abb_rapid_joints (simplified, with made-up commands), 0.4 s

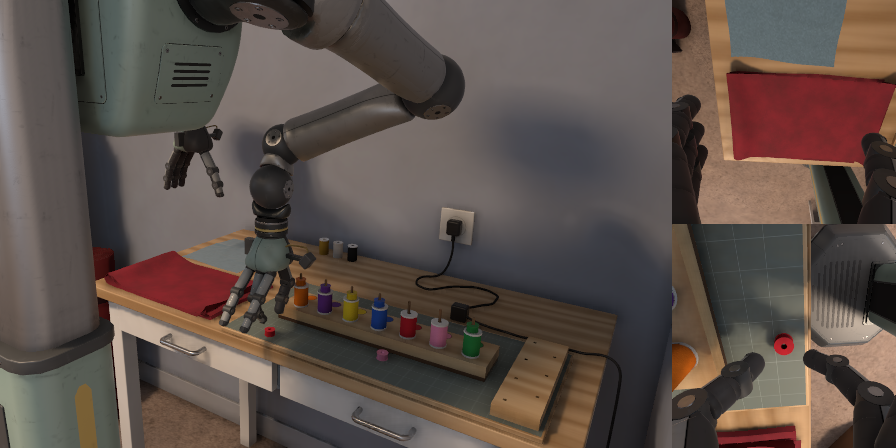R joints 71 15 -116 112 -68 -27 4, 301 -52 60, -3 -1 -100, -100 -2 3, 32, tips 0 -25 145, 23 103 129, 0 24 147, -23 102 129. L joints 102 55 -120 108 -68 0 -128, 480 320 213, 0 0 -100, 0 -100 0, 126, tips 0 76 145, 23 -74 147, 0 -74 147, -23 -74 147. Torso joints 825. Base. Camera -423 -633 501, 82 50 -28, 53 -85 3
T_ROB_R: MoveAbsJ [70.8,15.4,-116.4,111.8,-67.5,-27.1,3.8], v10, fine, tool0;
T_ROB_R: g_MoveTo 31.6;
T_ROB_R: Set_thumb [0.0,-25.5,144.9];
T_ROB_R: Set_index [23.0,102.5,129.3];
T_ROB_R: Set_middle [0.0,23.8,146.8];
T_ROB_R: Set_ring [-23.0,101.9,129.3];
T_ROB_L: MoveAbsJ [101.6,54.7,-120.1,108.4,-68.4,-0.1,-128.1], v10, fine, tool0;
T_ROB_L: g_MoveTo 126.1;
T_ROB_L: Set_thumb [0.0,75.7,144.9];
T_ROB_L: Set_index [23.0,-74.1,146.5];
T_ROB_L: Set_middle [0.0,-74.1,146.5];
T_ROB_L: Set_ring [-23.0,-74.1,146.5];
Set_torso [824.8];
Set_base [0.0,0.0,0.0];

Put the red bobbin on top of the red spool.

T_ROB_R: MoveAbsJ [69.3,15.6,-116.6,110.2,-66.4,-28.2,2.0], v30, fine, tool0;
T_ROB_R: g_MoveTo 32.3;
T_ROB_R: Set_thumb [0.0,-25.7,144.9];
T_ROB_R: Set_index [23.0,101.6,129.9];
T_ROB_R: Set_middle [0.0,23.9,146.7];
T_ROB_R: Set_ring [-23.0,102.0,129.1];
T_ROB_L: MoveAbsJ [101.5,54.7,-120.2,108.3,-68.3,-0.1,-128.2], v10, fine, tool0;
Set_base [0.1,0.0,0.0];
